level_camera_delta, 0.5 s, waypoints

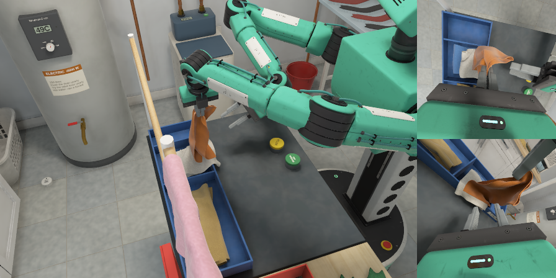R 32 778 849, -82 52 -23, -56 -71 42, 37. L -61 711 820, -3 98 22, 96 -3 28, 3. Base. Camera 923, -3 71 70, 100 5 0

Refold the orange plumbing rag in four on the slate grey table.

R492463521444536482500 L500500500500500500501 B500500500
